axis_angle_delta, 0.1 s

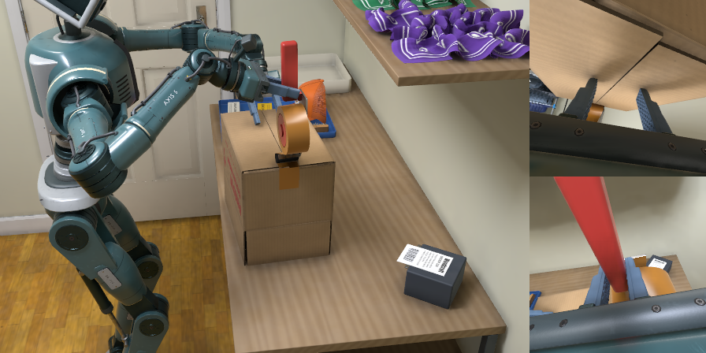R 490 -369 1281, 94 0 -35, 0 -100 0, 22. L 492 -127 1099, 11 -68 -73, 99 16 0, 56. Base. Camera 172 -1568 1828, 18 83 -53, 98 -22 -1

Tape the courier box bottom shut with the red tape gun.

right position: 0.4 4.3 -0.6; rotation: -0.99 0.16 0.00 7.1; gripper: 0.1
left position: 0.2 -0.2 -1.7; rotation: 0.63 0.78 -0.01 1.8; gripper: 5.6
base: 0.0 0.0 0.0
